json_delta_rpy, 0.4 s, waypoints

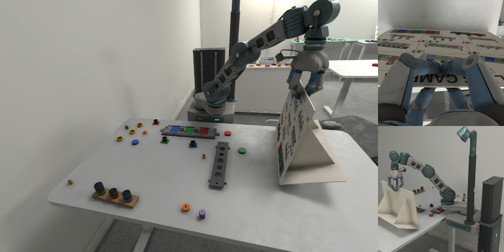R 452 429 292, 0 0 -100, -64 77 0, 7, tips 0 -15 154, 13 0 154, 0 12 154, -11 0 153. Base. Camera 1165 189 568, -82 -23 -52, -23 97 -7

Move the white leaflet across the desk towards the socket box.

{"arm": {"position": {"x": -3.3, "y": 17.4, "z": -19.0}, "rotation": {"roll": 0.2, "pitch": 0.3, "yaw": 1.7}, "grip": 0.00, "thumb": {"thumb_x": -1.0, "thumb_y": 2.0, "thumb_z": -1.0}, "index": {"index_x": -6.1, "index_y": 2.0, "index_z": -3.1}, "middle": {"middle_x": -4.0, "middle_y": -10.9, "middle_z": -6.0}, "ring": {"ring_x": 8.8, "ring_y": 2.0, "ring_z": -5.7}}}
